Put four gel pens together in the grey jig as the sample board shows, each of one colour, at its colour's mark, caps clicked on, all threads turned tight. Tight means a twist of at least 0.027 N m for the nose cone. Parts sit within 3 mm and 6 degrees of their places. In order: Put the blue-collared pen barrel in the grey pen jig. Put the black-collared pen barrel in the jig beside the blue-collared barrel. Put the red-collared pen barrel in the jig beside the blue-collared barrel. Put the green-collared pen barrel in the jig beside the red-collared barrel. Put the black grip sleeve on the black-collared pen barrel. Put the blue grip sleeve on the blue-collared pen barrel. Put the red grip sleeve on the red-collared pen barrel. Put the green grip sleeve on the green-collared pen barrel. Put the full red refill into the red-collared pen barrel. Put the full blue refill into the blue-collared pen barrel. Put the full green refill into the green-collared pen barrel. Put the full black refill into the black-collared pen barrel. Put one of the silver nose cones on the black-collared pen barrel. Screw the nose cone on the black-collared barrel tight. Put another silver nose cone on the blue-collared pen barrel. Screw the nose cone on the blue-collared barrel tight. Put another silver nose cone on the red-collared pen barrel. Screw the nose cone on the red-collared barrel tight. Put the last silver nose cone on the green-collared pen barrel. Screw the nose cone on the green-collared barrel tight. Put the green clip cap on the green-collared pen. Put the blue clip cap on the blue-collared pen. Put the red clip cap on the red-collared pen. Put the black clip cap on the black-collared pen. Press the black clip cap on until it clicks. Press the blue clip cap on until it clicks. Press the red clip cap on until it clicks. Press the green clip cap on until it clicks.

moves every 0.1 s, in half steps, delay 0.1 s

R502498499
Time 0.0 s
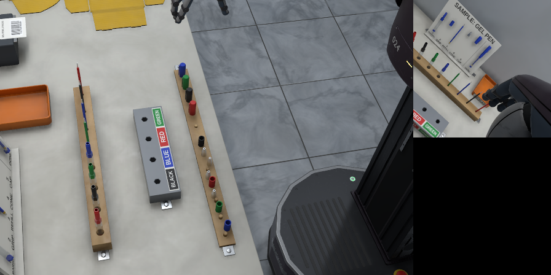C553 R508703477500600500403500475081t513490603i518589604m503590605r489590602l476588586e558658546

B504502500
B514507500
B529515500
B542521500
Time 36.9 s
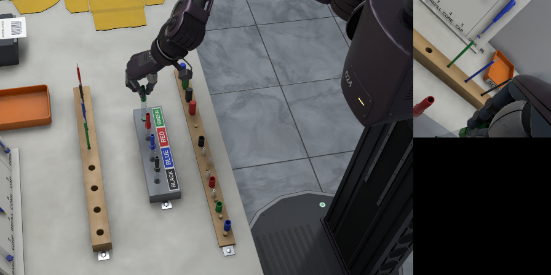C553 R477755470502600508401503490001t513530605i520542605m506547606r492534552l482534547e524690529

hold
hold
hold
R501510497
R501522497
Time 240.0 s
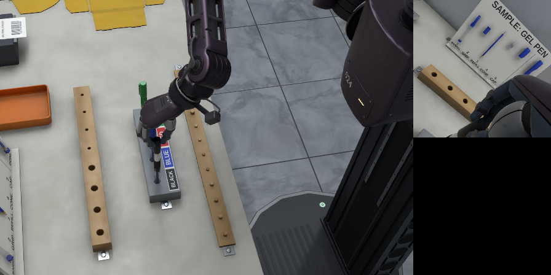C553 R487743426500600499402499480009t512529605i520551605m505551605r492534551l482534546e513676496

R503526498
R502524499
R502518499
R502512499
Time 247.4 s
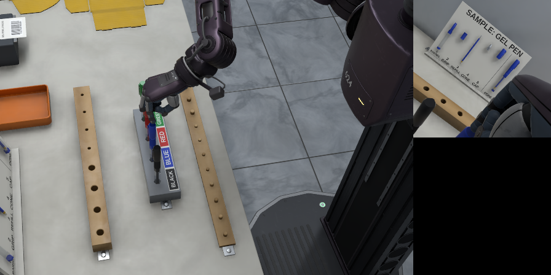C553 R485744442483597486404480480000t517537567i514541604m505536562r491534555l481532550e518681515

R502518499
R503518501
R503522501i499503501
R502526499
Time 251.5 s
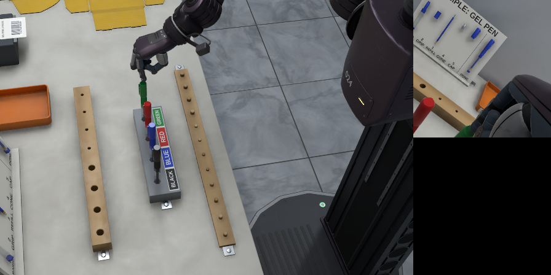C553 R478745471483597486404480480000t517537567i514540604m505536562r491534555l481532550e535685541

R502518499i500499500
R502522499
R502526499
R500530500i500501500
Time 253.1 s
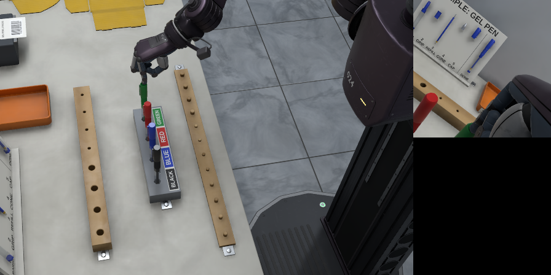C553 R479747471481597485405478480000t517537567i515539604m505536562r491534555l481532550e535687541

R506436498502500496500i500501500e512468507
R517412500504500495500i500502501e518456509
R538412503509502489500i500501500e521452510
R559428508515502483500e522458507
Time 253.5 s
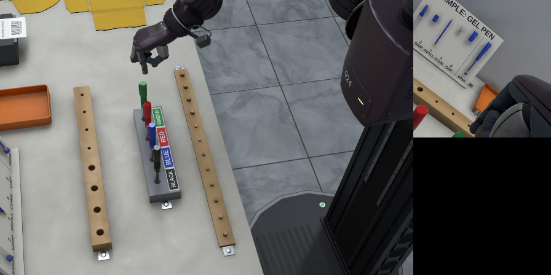C553 R479737472484598487404481480000t517537567i515538604m505536562r491534555l481532550e537682542

R567448510518502480500
R562460509516500482500
R548472506511500485500
R534480504508500490500
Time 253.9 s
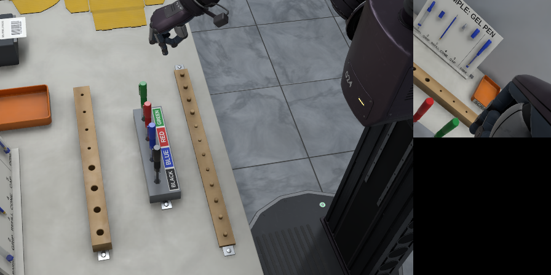C553 R491725474495600496402494480000t517537567i515538604m505536562r491534555l481532550e540675544

R520490501505500494500
hold
hold
hold
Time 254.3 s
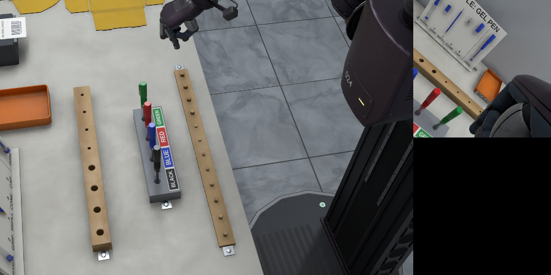C553 R496723475500600500402500480000t517537567i515538604m505536562r491534555l481532550e541674544

hold
hold
R501500497
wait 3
Rt500500504i499506502m500500502
Rt499498517i498520504m500502513r500499507l500499502
Rt497482533i499535503m499514531r499504527l501499516
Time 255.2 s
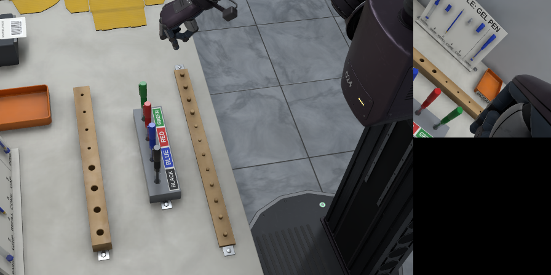C553 R495723475500600500402500479000t517537570i514541605m505536564r491534556l481532550e541674544

Rt496458531i502539500m498540538r498530544l498513535
Rt497456517i504534496m499549527r498554537l495543536
Ri502521496m500532511r499550517l495552519
Ri502511497m500517501r500523502l497539501
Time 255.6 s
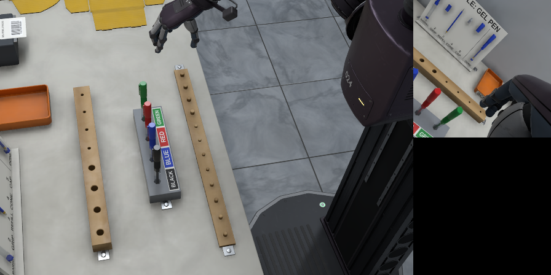C553 R495723475500600500402500479070t513497604i516582606m503578605r490572604l478558592e541674544

Rm500508499r500510498l500517495
Rm500506500r500505499l500507496
hold
hold
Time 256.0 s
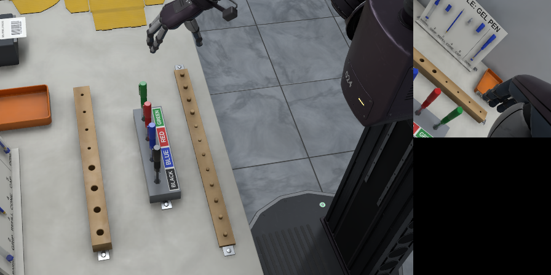C553 R495723475500600500402500479081t513490603i517589604m503590605r490589602l477585587e541674544

hold
hold
hold
hold
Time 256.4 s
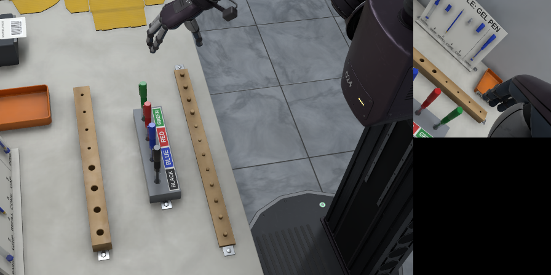C553 R495723475500600500402500479081t513490603i517589604m503590606r490590602l477585587e541674544

hold
hold
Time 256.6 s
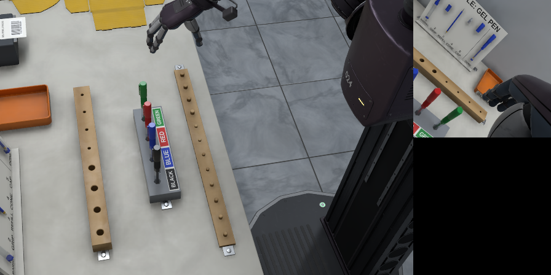C553 R495723475500600500402500479081t513490603i517589604m503590606r490590602l477585587e541674544

hold
hold
hold
hold
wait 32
done
